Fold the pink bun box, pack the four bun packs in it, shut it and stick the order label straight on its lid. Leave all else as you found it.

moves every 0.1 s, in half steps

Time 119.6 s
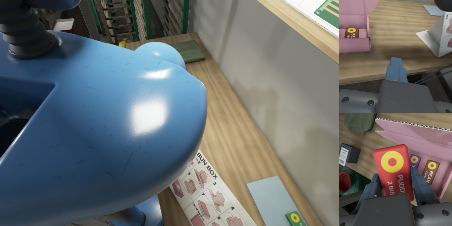C553 R490671441516581556567533433056e489681356 L446704387591541496496500400000e382676310

R473626473469528509500
R495630474469528509500
R511628477470528511500
R526624478471530515500
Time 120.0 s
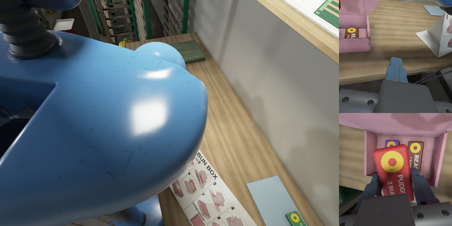C553 R490700436519593531548519414056e490683348 L446704387591541496496500400000e382676310

R537616478473530518500
R538594480480528520500
R531566485485522516500
R518534491493512509500
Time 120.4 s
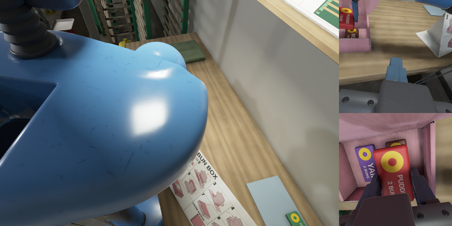C553 R497719432511598513528510405056e492683347 L446704387591541496496500400000e382676310

R506508498499504503500
hold
hold
hold
R500498500
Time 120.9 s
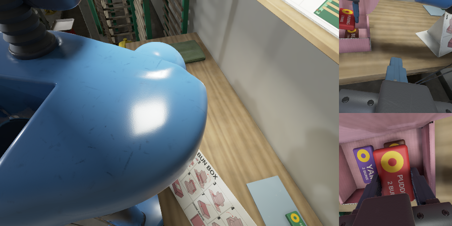C553 R497719432511599514527510404056e493683347 L446704387591541496496500400000e382676310

R500496500
hold
R500498500
hold
hold
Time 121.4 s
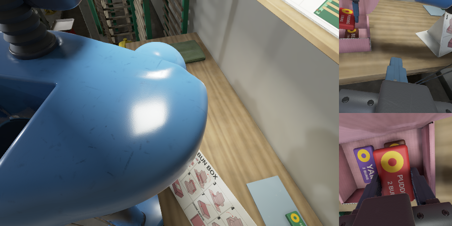C553 R497719432511598514527510404056e493683347 L446704387591541496496500400000e382676310

R501530502496502499500
R501560504490502497500
R501564504488500496500
R501556502488500496500
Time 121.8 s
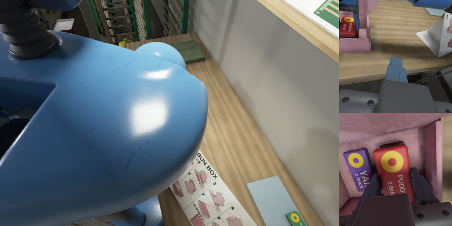C553 R498729433513599507527504404056e493682349 L446704387591541496496500400000e382676310

R500540500491500499500
R499524498498500501516
R499510498
R499502498
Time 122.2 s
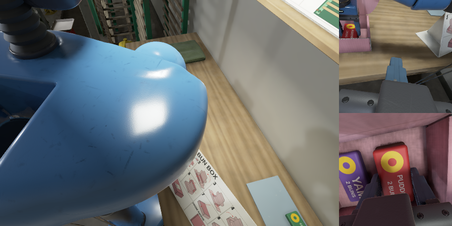C553 R498735433513599504527500404056e492682351 L446704387591541496496500400000e382676310

hold
hold
hold
R500494500
